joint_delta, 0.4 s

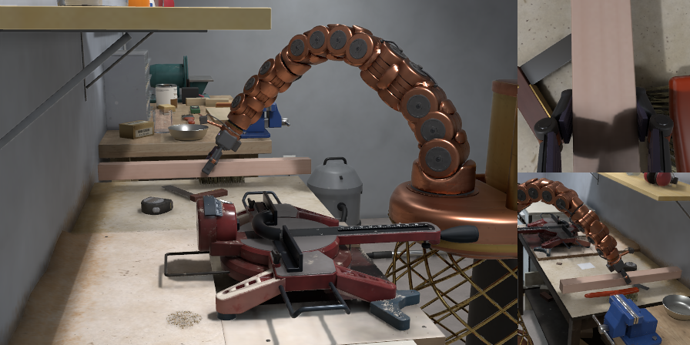R joints 37 17 8 19 31 11 106, 635 -420 73, 57 -1 -82, -1 -100 0, 51. Torso joints 550. Camera 727 1402 500, -14 -96 -24, -99 14 0

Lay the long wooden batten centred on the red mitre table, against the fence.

R527478481506487513540491
